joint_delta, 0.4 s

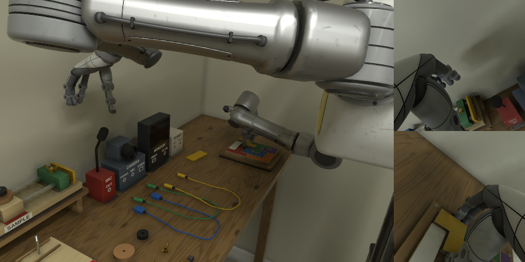R joints -1 15 9 100 -22 -97 82, 418 -546 34, 0 0 -100, -7 -100 0, 54, tips 13 14 134, 26 84 135, 7 84 135, -11 47 60. L joints 87 49 -89 113 51 -71 93, 679 80 330, 0 0 -100, -100 0 0, 104, tips 9 10 133, 25 -112 135, 6 -113 135, -11 -113 131. Torso joints 930. Base. Camera 107 721 621, 37 -84 -40, -91 -42 6

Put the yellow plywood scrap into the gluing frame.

R498501500500502503497501t500499500i500501500m500501500r500500500 B500500500
